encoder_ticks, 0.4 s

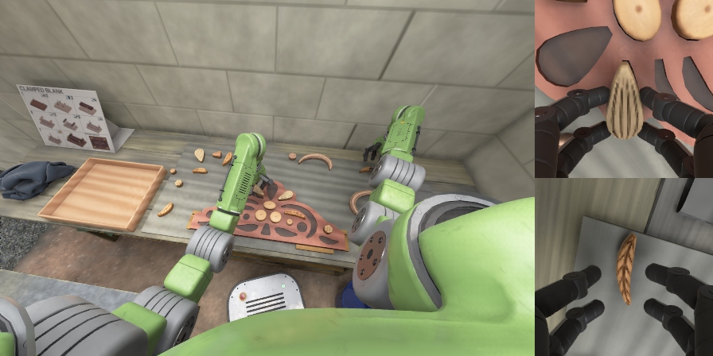R joints 44 43 32 19 142 115 -80, 511 -608 73, 0 0 -100, -100 4 0, 39, tips 18 -27 146, 18 27 147, -18 27 147, -18 -27 147. L joints -31 9 45 59 120 148 97, 493 -50 72, 0 0 -100, -60 80 0, 23, tips 19 20 146, 18 -19 146, -18 -18 146, -18 20 146. Torso joints 709. Base. Camera 104 -18 724, 55 -12 -83, -21 -98 0
2545,2533,2413,2268,3662,3358,1140,39,18,-27,146,18,27,147,-18,27,147,-18,-27,147,1697,2150,2556,2724,3409,3736,3154,23,19,20,146,18,-19,146,-18,-18,146,-18,20,146,709,0,0,2048

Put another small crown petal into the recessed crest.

2545,2531,2365,2284,3692,3307,1173,27,18,-22,147,18,22,147,-18,22,147,-18,-22,147,1698,2157,2510,2745,3447,3685,3175,8,18,11,143,18,-6,141,-18,-5,141,-18,6,141,709,0,0,2048
